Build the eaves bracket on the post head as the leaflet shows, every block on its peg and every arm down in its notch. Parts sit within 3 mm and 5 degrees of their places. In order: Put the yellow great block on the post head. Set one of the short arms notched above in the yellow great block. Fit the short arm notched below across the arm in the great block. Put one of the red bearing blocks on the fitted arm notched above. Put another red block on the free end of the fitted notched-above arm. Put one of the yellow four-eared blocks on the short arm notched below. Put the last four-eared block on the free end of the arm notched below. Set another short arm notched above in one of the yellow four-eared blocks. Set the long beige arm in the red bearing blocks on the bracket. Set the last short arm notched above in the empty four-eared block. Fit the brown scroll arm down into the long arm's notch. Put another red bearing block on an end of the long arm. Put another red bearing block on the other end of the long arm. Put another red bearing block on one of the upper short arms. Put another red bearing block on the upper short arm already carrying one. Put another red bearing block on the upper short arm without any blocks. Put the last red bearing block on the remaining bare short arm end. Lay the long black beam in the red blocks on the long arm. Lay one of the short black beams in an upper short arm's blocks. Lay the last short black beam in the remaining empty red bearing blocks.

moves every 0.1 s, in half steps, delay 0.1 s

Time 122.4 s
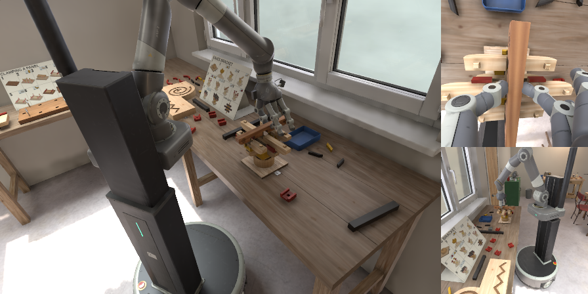C536 R536639477507599487553485417018t500479675i530598676m500520677r470601674e455507486

R500512500
R500512500
R500512500
R500514500
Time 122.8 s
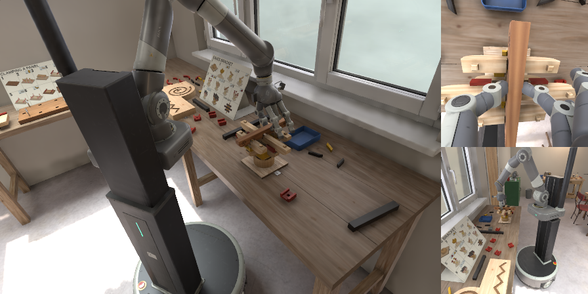C536 R536642477506599487553485417018t500479675i530598676m500520677r470601674e456508488

R500514500
R500512500
R500512500
R499512502
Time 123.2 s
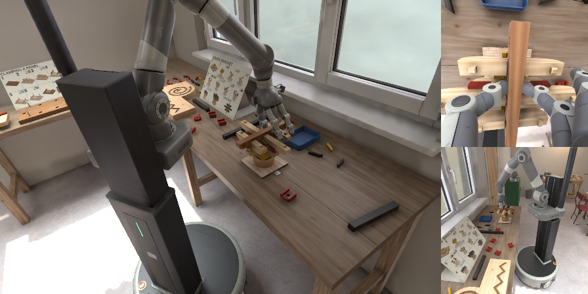C536 R536645477506599487553485417018t500479675i530598676m500520677r470601674e458510489

R499512502
R500512500
R500508500
hold
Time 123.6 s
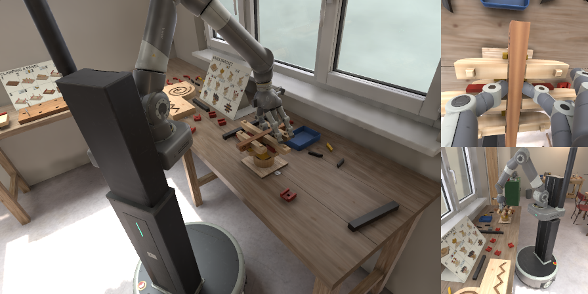C536 R536647477506599487553485417018t500479675i530598676m500520677r470601674e460511490

hold
Rt500517494m500474489r500499500
R500498500t500506498m500491497
Rt500499500m500501500r500501500
R500498500t500498500m500502500r500501500
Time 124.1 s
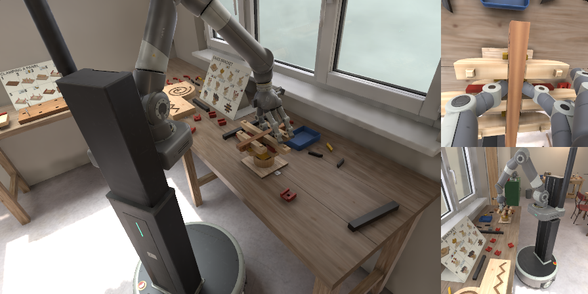C536 R536647477507599487553485417018t500479676i530598676m500520678r470600674e460511490

R500496500t500497500m500503500
R500492500t500496500m500503500
R500482500t500487500i500513492m500512500r500511493
R501472498t500480500i500520487m500519500r500517489
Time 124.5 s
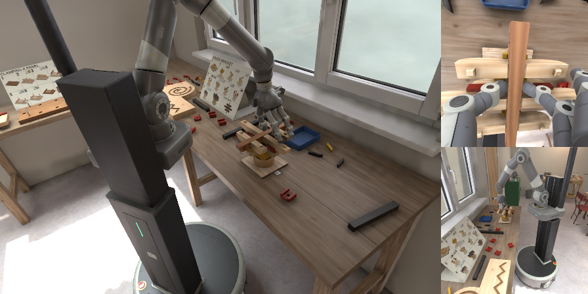C536 R536646477507599487553485417025t500475676i530598676m500524678r470601674e459510490

R501456491t500482500i500520487m500517500r500517488
R503444480t500488500i500515489r500513489
R505446456503498502500i500508493r500509493
R510454434505496503500t500497500i500504496r500506495
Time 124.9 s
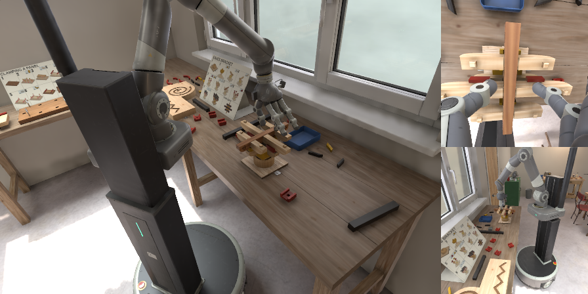C536 R536637475507599487553485417061t500457676i530620661m500542678r470618663e455507485

R515474411505498503500i500504496
R515494402505498503500i500505496r500501499
R515512402505496503500
R517524403505496503500i500505496
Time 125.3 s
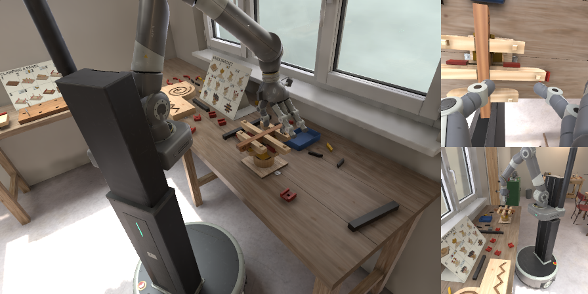C536 R539631457505599491556490417065t500455676i530621661m500543678r470624658e456504475

R515536406503498502500i500502498
R515546411503498502500
R513556417503496502500i500501499
R512566423503498502500
